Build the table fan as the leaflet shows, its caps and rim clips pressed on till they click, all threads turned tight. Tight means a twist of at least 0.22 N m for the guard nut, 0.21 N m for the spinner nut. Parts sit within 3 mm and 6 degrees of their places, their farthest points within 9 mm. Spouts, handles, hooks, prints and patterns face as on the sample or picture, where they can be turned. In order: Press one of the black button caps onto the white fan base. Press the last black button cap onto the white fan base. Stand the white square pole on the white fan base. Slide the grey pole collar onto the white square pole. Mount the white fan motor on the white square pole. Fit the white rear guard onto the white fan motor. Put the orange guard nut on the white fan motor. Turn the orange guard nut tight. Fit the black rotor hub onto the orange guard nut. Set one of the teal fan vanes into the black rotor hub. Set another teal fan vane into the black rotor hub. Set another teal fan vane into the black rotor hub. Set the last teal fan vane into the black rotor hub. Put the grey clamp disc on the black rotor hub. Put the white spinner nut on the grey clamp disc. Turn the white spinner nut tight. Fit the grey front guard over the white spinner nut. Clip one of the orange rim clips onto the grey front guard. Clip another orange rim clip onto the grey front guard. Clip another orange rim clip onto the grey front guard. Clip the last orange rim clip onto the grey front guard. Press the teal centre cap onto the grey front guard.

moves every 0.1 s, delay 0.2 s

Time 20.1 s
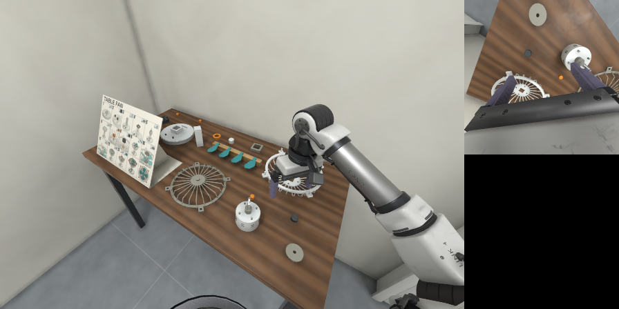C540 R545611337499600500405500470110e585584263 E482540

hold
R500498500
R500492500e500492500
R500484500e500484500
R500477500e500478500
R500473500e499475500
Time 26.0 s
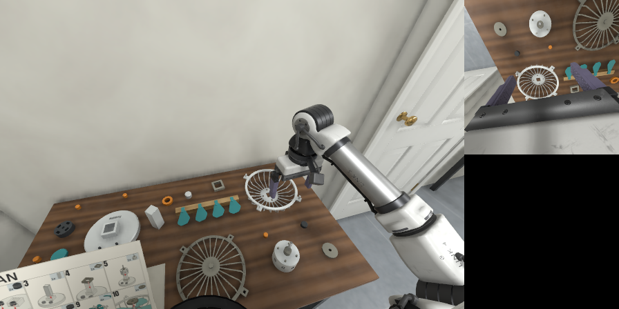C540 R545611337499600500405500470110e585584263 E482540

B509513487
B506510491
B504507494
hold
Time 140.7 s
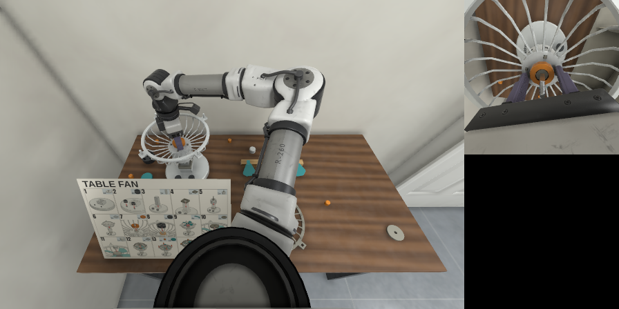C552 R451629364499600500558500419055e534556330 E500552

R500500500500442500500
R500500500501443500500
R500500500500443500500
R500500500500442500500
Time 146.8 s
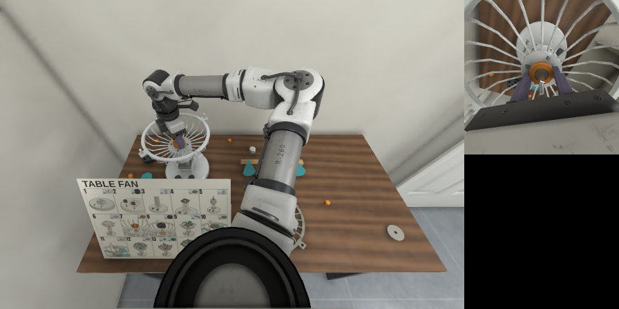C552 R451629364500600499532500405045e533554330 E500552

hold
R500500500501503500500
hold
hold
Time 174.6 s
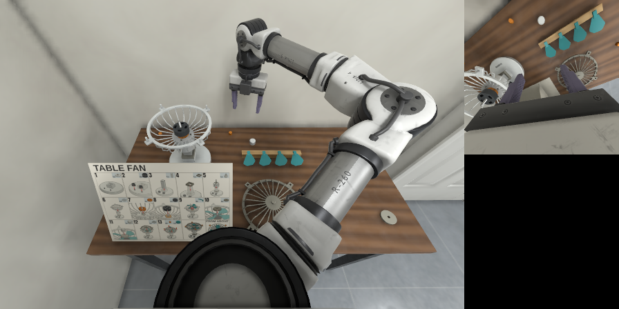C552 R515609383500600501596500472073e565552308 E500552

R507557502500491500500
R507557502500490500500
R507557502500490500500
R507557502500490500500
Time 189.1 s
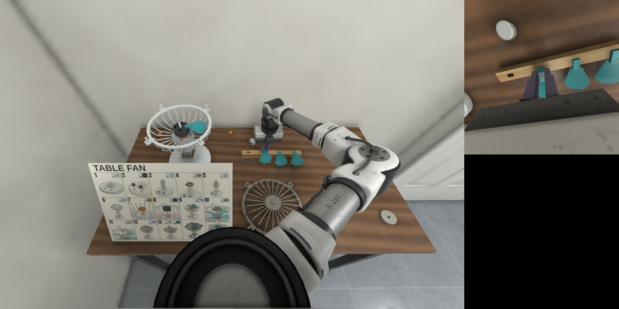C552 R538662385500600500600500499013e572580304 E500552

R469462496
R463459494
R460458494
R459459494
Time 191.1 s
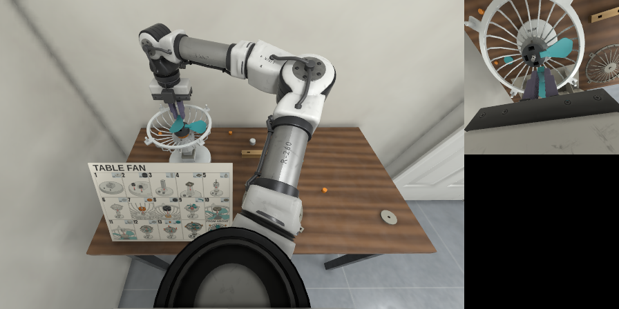C552 R453608372500600500600500497013e532549328 E500552

R500517500
hold
R500500500
hold
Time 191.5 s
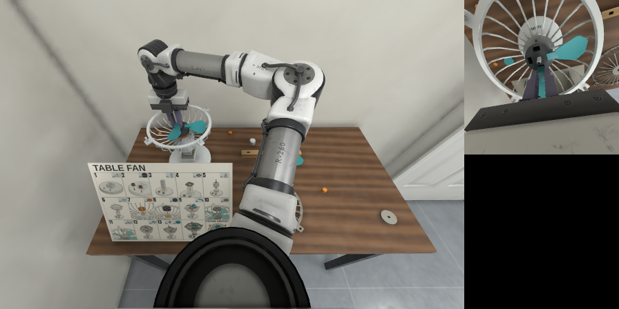C552 R453614372500600500600500497013e532552330 E500552

hold
R500502500499500500500
R501504500499499501500
R501506500498499501500
R501506500
R500506500499499500500
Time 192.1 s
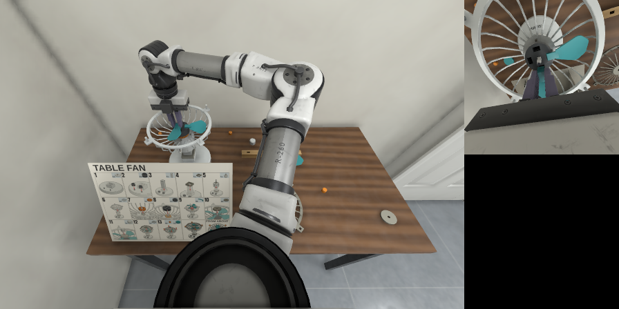C552 R453615372499600499600501498013e532553330 E500552

R499506500
R500506500
R500507500
R500506500
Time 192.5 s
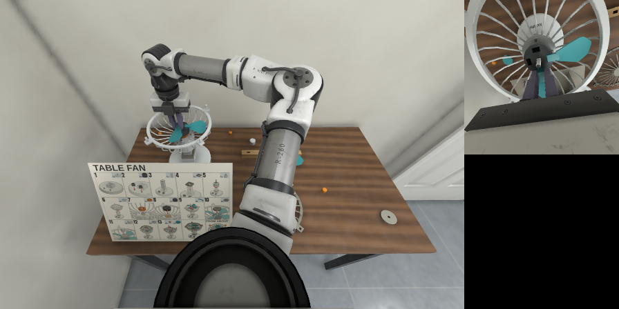C552 R453617372499600498600501499013e532555330 E500552

R500506500
R500506500
R500505501
R500503500
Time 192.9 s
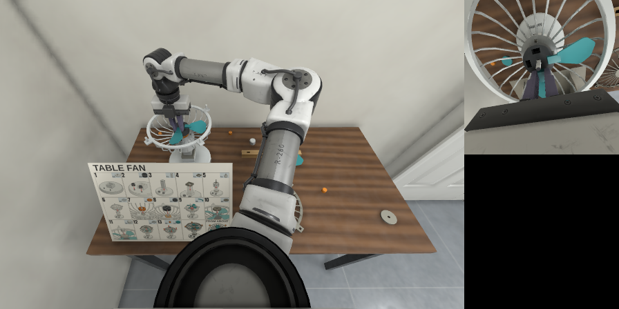C552 R453620372499600497600501499013e532556330 E500552

hold
hold
hold
hold
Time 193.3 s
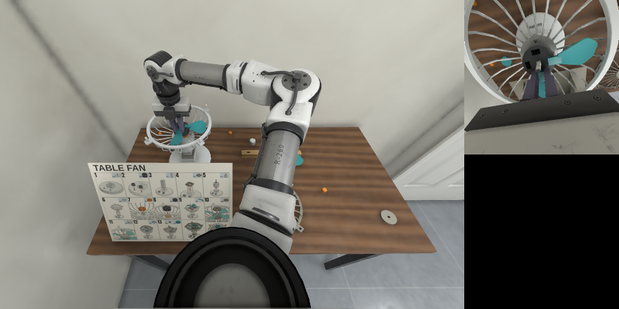C552 R453621372499600498600501499013e532556331 E500552

R500500501500500500511
hold
hold
R500500500
hold
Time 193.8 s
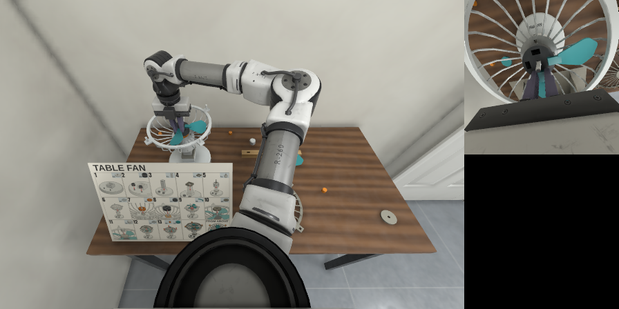C552 R453621372499600498600501499013e532556331 E500552

hold
hold
hold
R500498500500500500536
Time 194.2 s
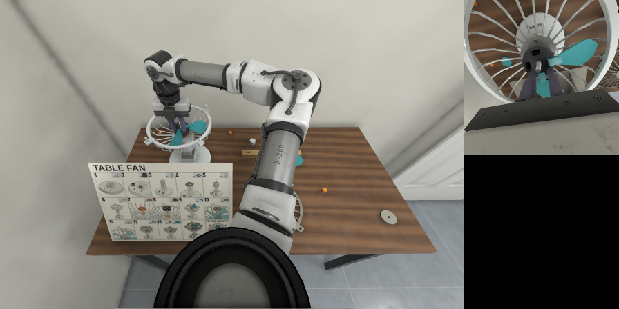C552 R453621372499600498600501499024e532556331 E500552

R501487500
R503476500
R512474501
R524479503
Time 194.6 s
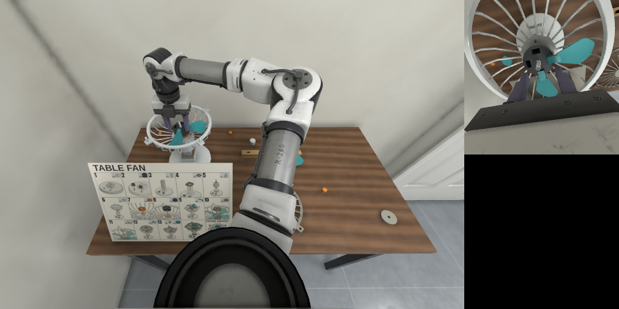C552 R454615372499600498600501499060e532554330 E500552

R540485505
R552491506
R558498507
R559504507
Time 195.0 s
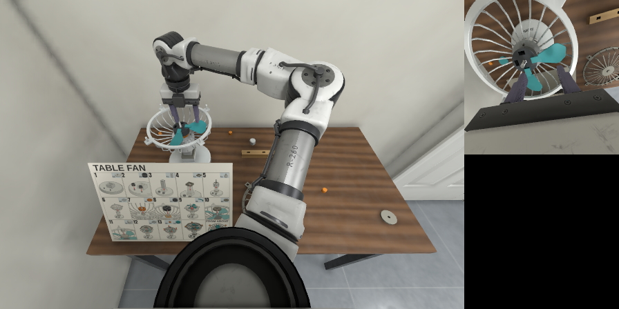C552 R471609374499600498600501499060e543551324 E500552

R558511507
R556517507e532513480
R553525507501500499500e528516482
R551530507e525518483
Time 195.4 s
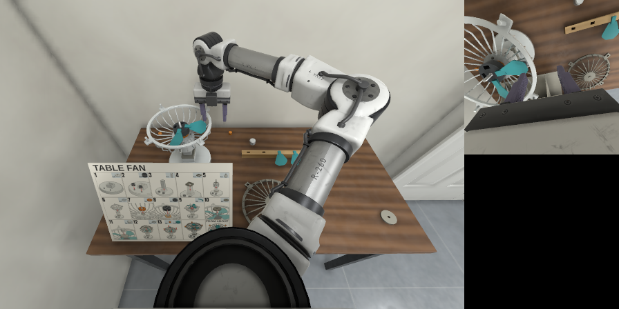C552 R492613377499600498600501499060e557554316 E500552

R549534507
R548535506
R546537506
R546537506
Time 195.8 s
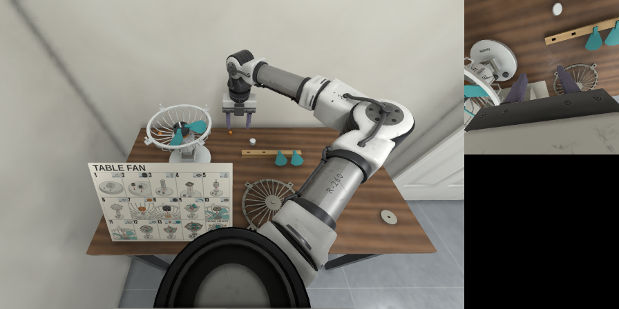C552 R512626379500600499600500499060e567561309 E500552

R546537507501500500500
R547536506
R547536506
R547536506
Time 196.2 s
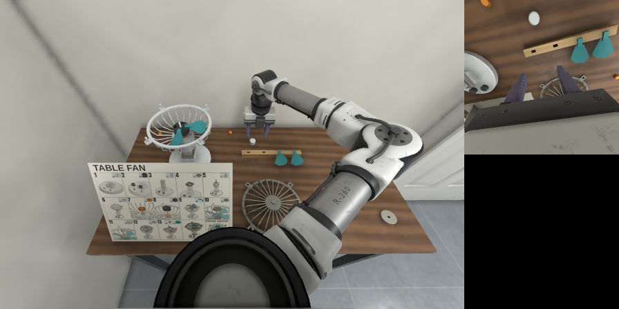C552 R534643382499600499600501499060e573570303 E500552

R546537506
R544536506501500499500
R536530505
R527522504
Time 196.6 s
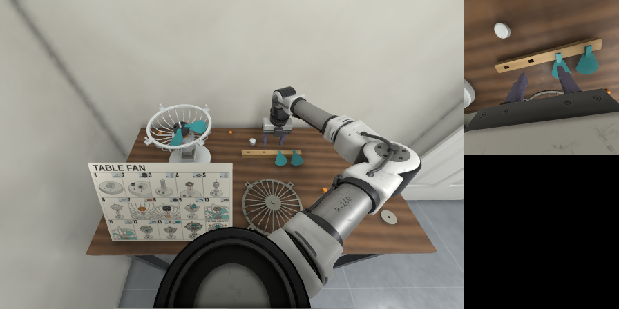C552 R552659384500600499600500499060e575578300 E500552

R514512502
R505504501
R500500500
hold
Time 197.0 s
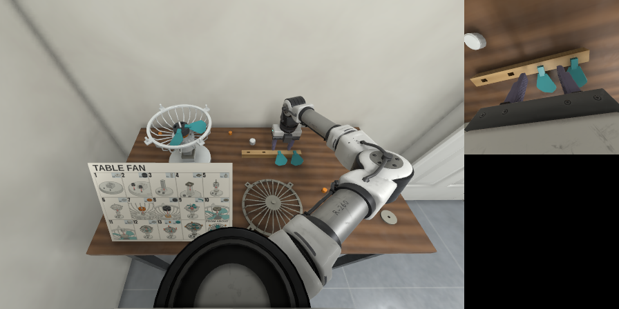C552 R557663385500600500600500499060e575581300 E500552

R500501500500500500468
R499507500
R499514500
R499516499
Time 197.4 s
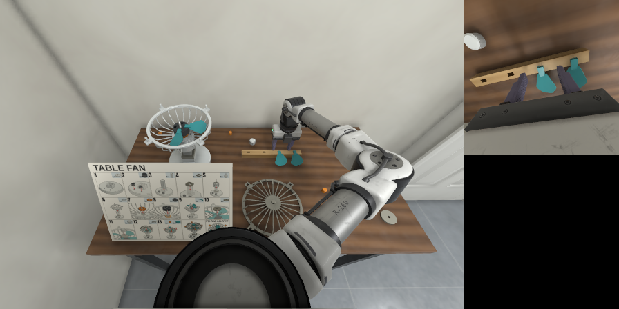C552 R557665385500600500600500499050e575582300 E500552

R500513499
R500507500
hold
hold
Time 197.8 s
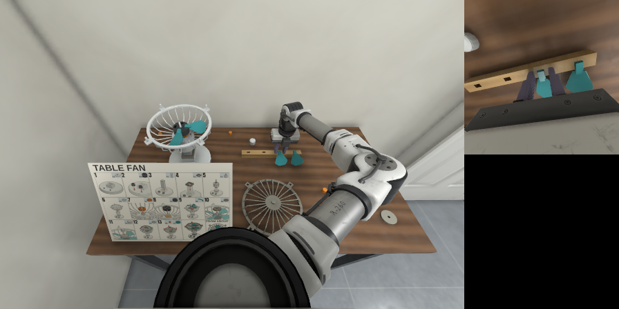C552 R557669385500600500600500499028e575585300 E500552

R500500500500500500472
hold
hold
hold
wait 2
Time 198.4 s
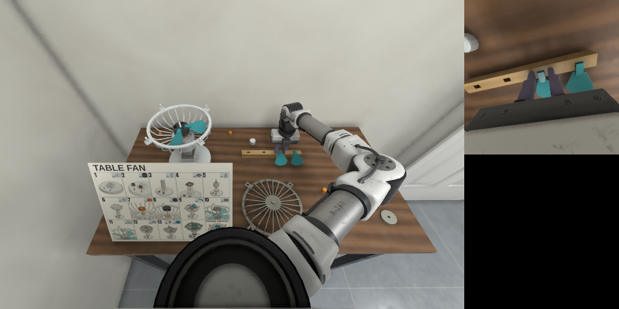C552 R557669385500600500600500499014e575585300 E500552

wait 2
R500494500
R500487500
R500480500
R498478499500499500500
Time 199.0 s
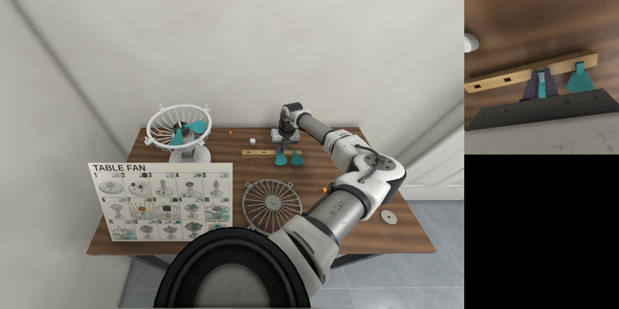C552 R557667385500600500600500499013e575583300 E500552

R490475499500496500500
R479472500500492500500
R472472500500487500500
R469475499500482500500
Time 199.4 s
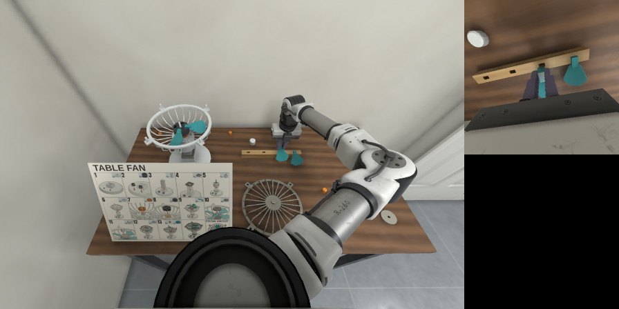C552 R554658385500600500600500503013e575578300 E500552

R472479499500480500500
R475483499499480500500
R478486500499480501500
R480486500500480501500
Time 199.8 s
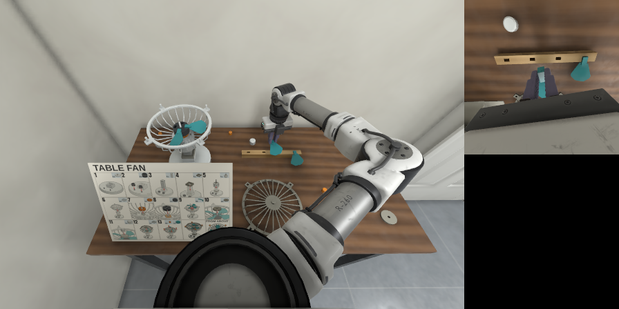C552 R543648384501600500596499527013e574573302 E500552

R482486500500480500500
R482487499500480500500
R481487500500480500500
R481487500500480500500
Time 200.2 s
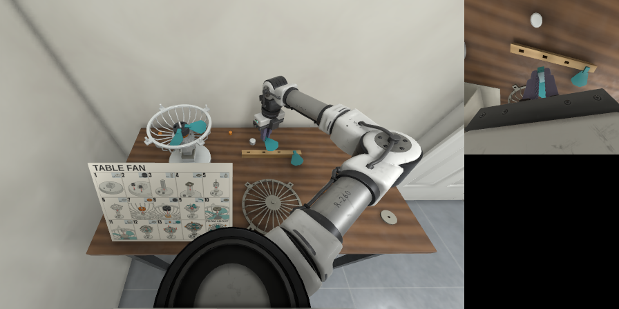C552 R534642384500600500583500556013e572570304 E500552

R481487500500480500500
R482487499499480500500
R482487500500480500500
R481487500500480500500
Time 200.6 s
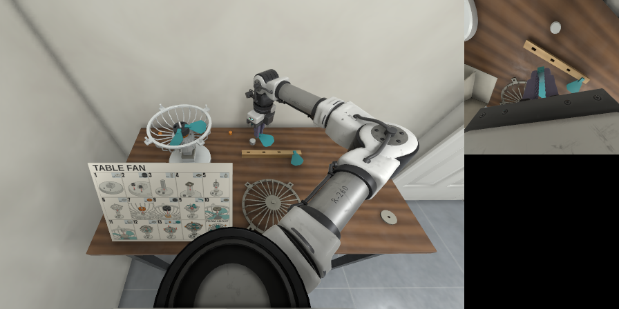C552 R527637384500600500566500575013e570568306 E500552

R481487499500480500500
R481486499500480500500
R481486500500480500500
R482487500500480500500
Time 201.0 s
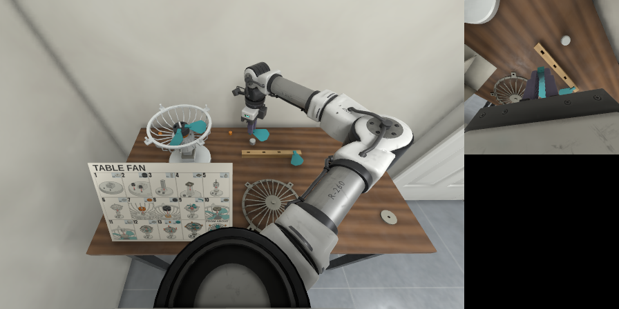C552 R519632384500600500542500591013e567565309 E500552

R482487500499480500500
R482487500500480500500
R481487500500480500500
R481487499500480500500
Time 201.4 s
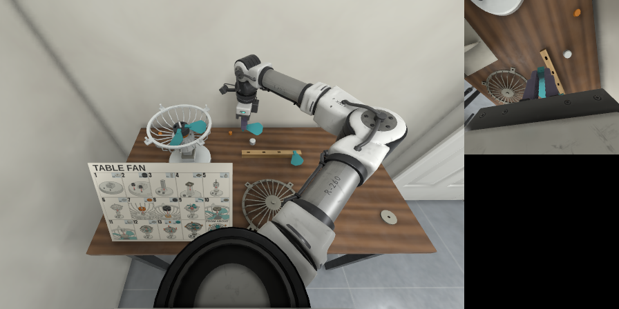C552 R512626384500600500514500599013e564563312 E500552

R481486500500480500500
R482486500500480500500
R482487500500480500500
R482487500500480500500
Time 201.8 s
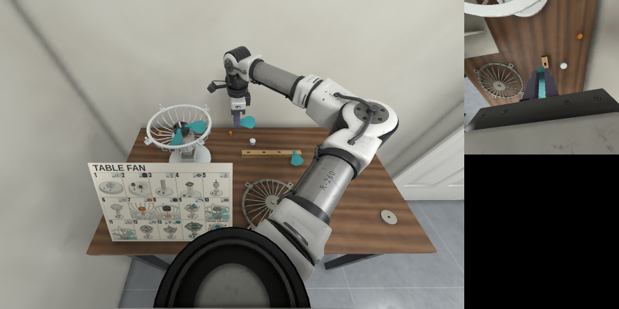C552 R504621384500600500486500599013e560561315 E500552

R480487500500480500500
R481488499499480500500
R481488499499480500500
R481488500500480500500
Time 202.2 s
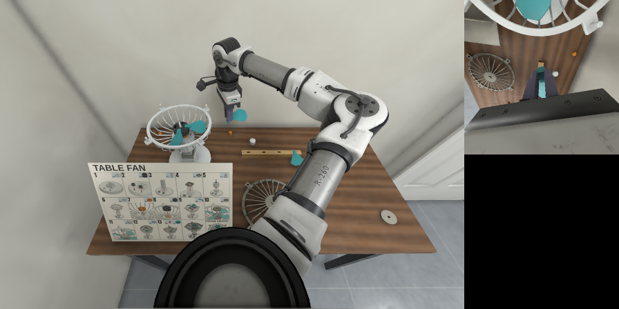C552 R496615384500600500458500591013e556559318 E500552

R480488500500480500500
R480488500500480500500
R480489500500480500500
R479490500500480500500
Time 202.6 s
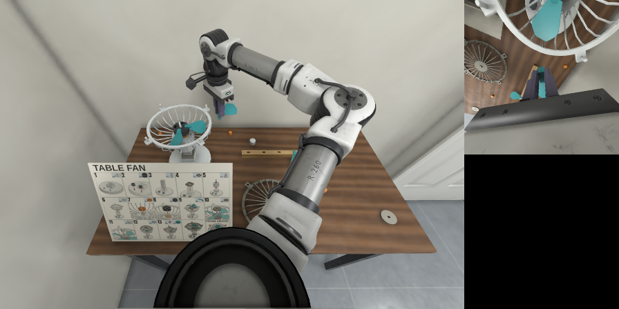C552 R487610384500600500431500573013e551558321 E500552

R479491499500480500500
R479492499500480500500
R479493500500480500500
R477494500500480501500
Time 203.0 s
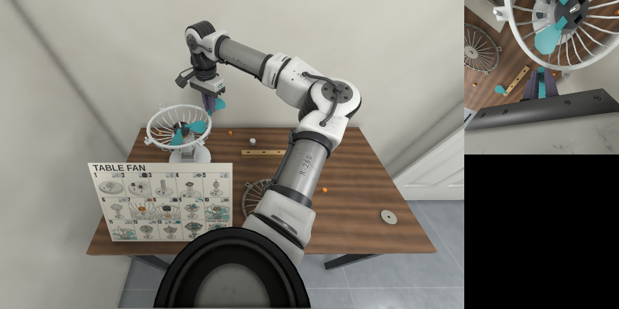C552 R480606384501600500415500553013e545557324 E500552

R475495500500480500500
R472497499500480500500
R466501499500480500500
R462505500500481500500
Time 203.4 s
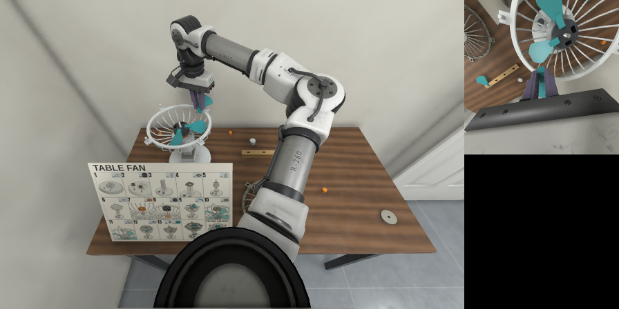C552 R469604384500600500403500524013e538557328 E500552

R465510500501485500500
R472514500501491500500
R484520500500496501500
R493523500
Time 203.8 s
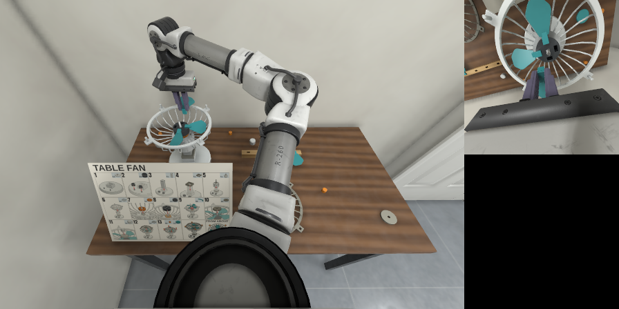C552 R455608384501600501400501502013e528559333 E500552

R499517500
hold
hold
R500500500
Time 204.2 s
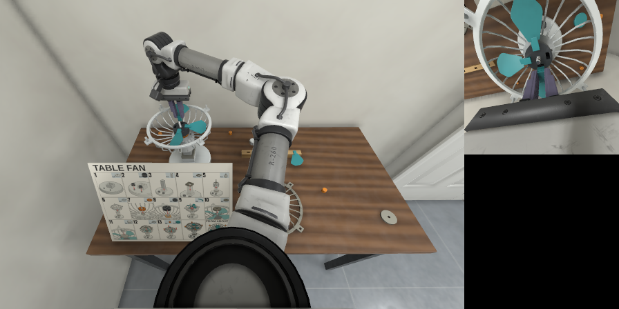C552 R453614383500600500400500501013e527562333 E500552

hold
R501503500501500500500
R501505499
R501506500502500499500
R500506500
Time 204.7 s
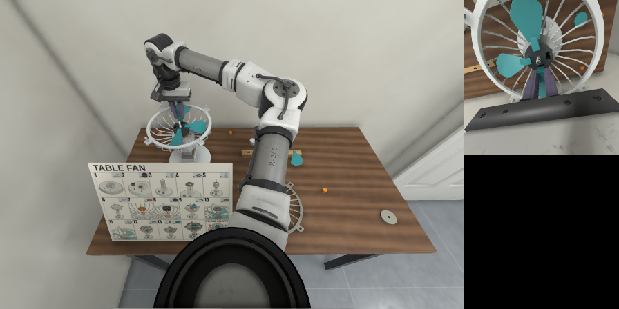C552 R453615383500600501400500501013e528563333 E500552

R500506500501501500500
R500506500
R500506500
R500506500
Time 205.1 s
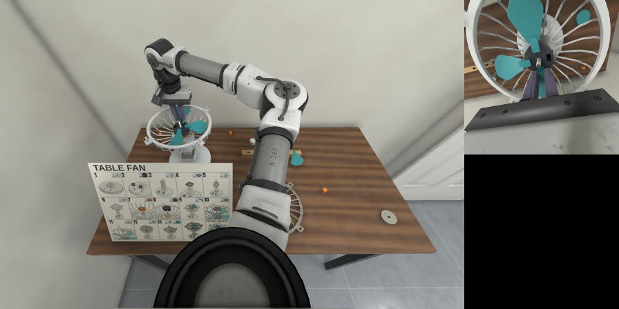C552 R453617383500600503400500502013e529563333 E500552

R500506500
R500506500
R500506500
R500505500
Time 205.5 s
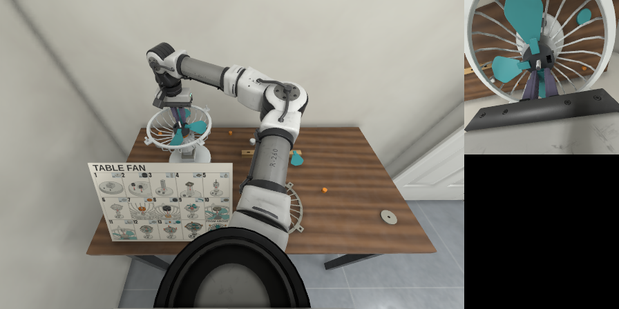C552 R453620383500600503400500502013e529565333 E500552

R500504500
hold
hold
R500501500
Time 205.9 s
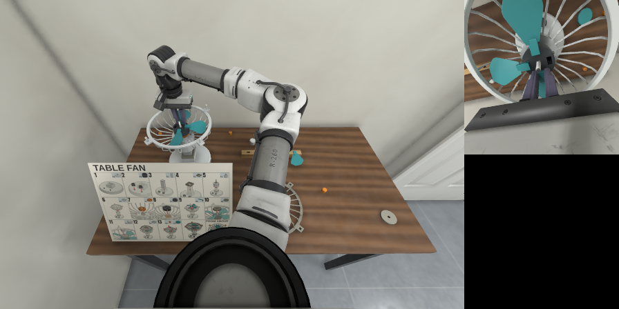C552 R453621383500600503400500502013e529565333 E500552

R500500500500500500511
hold
hold
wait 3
R500498500500500500536
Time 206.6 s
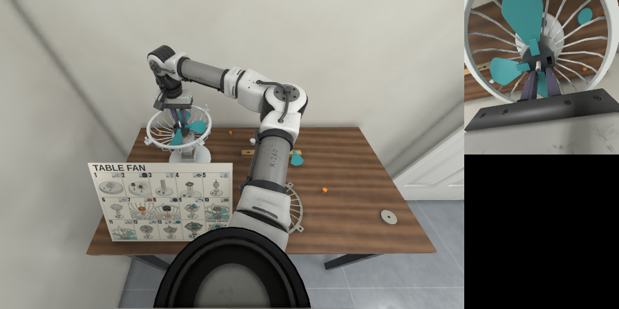C552 R453621383500600503400500502024e529565333 E500552

R501487500
R503477500
R512476500500502500500
R523482500500506500500
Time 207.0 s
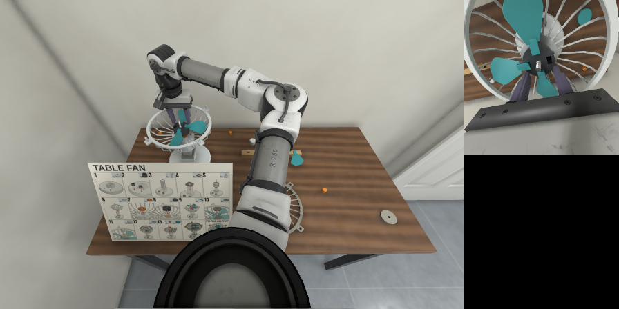C552 R453618383500600503400500502059e529563333 E500552

R536489501500512500500
R543493501500517500500
R541498500500520500500
R535501500500520500500
